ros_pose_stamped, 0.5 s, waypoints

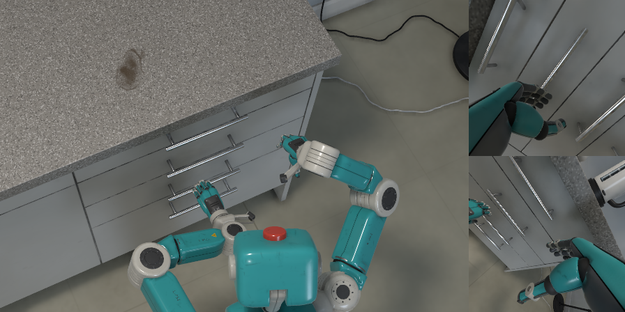R 385 -184 825, 0 0 -100, 100 0 0, 63, tips 10 -8 81, 14 69 82, 3 70 83, -8 70 80, -19 69 68. L 462 -30 630, 60 0 -80, -80 0 -60, 31, tips 9 -10 82, 14 -51 82, 3 -51 83, -8 -52 80, -18 -53 72. Camera -173 316 2328, 37 -24 -90, -44 -89 6
right_pose: {position: {x: 0.3849, y: -0.1835, z: 0.8245}, orientation: {x: -0.708, y: -0.707, z: 0.001, w: 0.002}}
right_gripper: {position: 0.0634}
right_thumb: {thumb_x: 0.0098, thumb_y: -0.0076, thumb_z: 0.0813}
right_index: {index_x: 0.0139, index_y: 0.0694, index_z: 0.0821}
right_middle: {middle_x: 0.0026, middle_y: 0.0698, middle_z: 0.0827}
right_ring: {ring_x: -0.0083, ring_y: 0.0701, ring_z: 0.0803}
right_little: {little_x: -0.0186, little_y: 0.0686, little_z: 0.0676}
left_pose: {position: {x: 0.4618, y: -0.0302, z: 0.6299}, orientation: {x: -0.672, y: 0.670, z: -0.223, w: 0.224}}
left_gripper: {position: 0.0311}
left_thumb: {thumb_x: 0.0094, thumb_y: -0.0102, thumb_z: 0.0822}
left_index: {index_x: 0.0139, index_y: -0.0512, index_z: 0.0825}
left_middle: {middle_x: 0.0027, middle_y: -0.0514, middle_z: 0.0829}
left_ring: {ring_x: -0.0082, ring_y: -0.0517, ring_z: 0.0804}
left_little: {little_x: -0.0177, little_y: -0.0530, little_z: 0.0723}

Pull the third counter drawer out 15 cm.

right_pose: {position: {x: 0.3849, y: -0.1833, z: 0.8244}, orientation: {x: -0.708, y: -0.707, z: 0.001, w: 0.002}}
left_pose: {position: {x: 0.5083, y: -0.0624, z: 0.5299}, orientation: {x: -0.650, y: 0.650, z: -0.278, w: 0.278}}
left_gripper: {position: 0.0314}
left_thumb: {thumb_x: 0.0094, thumb_y: -0.0100, thumb_z: 0.0822}
left_index: {index_x: 0.0138, index_y: -0.0513, index_z: 0.0825}
left_middle: {middle_x: 0.0027, middle_y: -0.0509, middle_z: 0.0832}
left_ring: {ring_x: -0.0082, ring_y: -0.0516, ring_z: 0.0804}
